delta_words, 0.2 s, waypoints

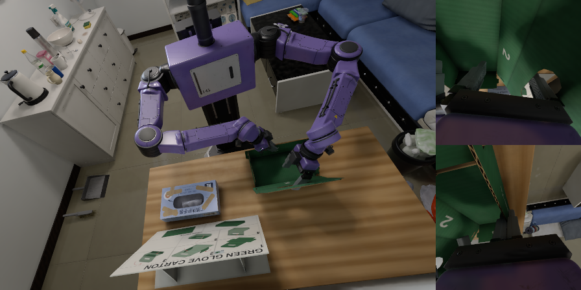R 94 757 457, 54 84 6, -12 0 99, 5. L 138 720 304, -39 89 -22, 12 -18 -98, 91. Base. Camera 818, -16 82 54, 98 20 0

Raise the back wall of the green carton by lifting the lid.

R right 1 down 1 near 1 tipaway 0 close 5 L left 3 up 3 away 20 tipnear 8 tipright 1 close 1 B500500500
